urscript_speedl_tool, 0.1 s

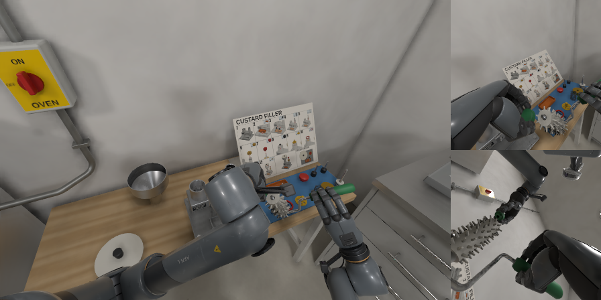R 264 442 327, -14 -15 98, -48 -85 -20, 19, tips 17 25 124, 25 60 125, 6 60 125, -14 60 121. L 97 408 320, 39 91 12, 3 12 -99, 23, tips 17 -27 123, 25 -67 124, 6 -67 124, -14 -43 56. Base. Camera 669, 0 64 77, 100 0 0

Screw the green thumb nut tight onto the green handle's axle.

speedl(in_tool([0.000, 0.000, 0.000, 0.00, 0.00, 0.00]), a=5) # right
rq_move(243) # right
set_thumb([0.000, 0.000, 0.000]) # right
set_index([0.000, 0.000, 0.000]) # right
set_middle([0.000, 0.000, 0.000]) # right
set_ring([0.000, 0.000, 0.000]) # right
speedl(in_tool([0.047, 0.003, 0.056, 0.00, 0.08, -0.01]), a=5) # left
rq_move(235) # left
set_thumb([0.000, 0.000, 0.000]) # left
set_index([0.000, 0.000, 0.000]) # left
set_middle([0.000, 0.000, 0.000]) # left
set_ring([0.000, 0.000, 0.000]) # left
set_base([0.000, 0.000, 0.00])
